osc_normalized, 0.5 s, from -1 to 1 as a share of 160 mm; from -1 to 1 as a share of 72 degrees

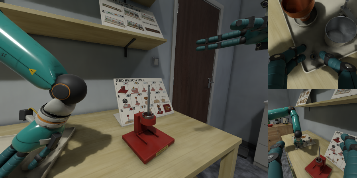R 489 -193 385, 11 99 -7, 99 -10 6, 126, tips 0 -75 146, 12 74 147, -12 74 147. L 362 299 50, -13 52 -84, 97 -11 -22, 31, tips 0 25 146, 12 -23 147, -12 -23 147. Base. Camera 200 9 277, 99 9 -14, 9 -100 0

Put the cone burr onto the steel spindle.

[0.000, 0.000, 0.000, 0.000, 0.000, 0.000, -1.00, 0.000, 0.000, 0.000, 0.000, 0.000, 0.000, 0.000, 0.000, 0.000, -0.002, -0.013, -0.067, 0.000, 0.000, 0.000, 0.50, 0.000, 0.000, 0.000, 0.000, 0.000, 0.000, 0.000, 0.000, 0.000, 0.000, 0.000, 0.000]
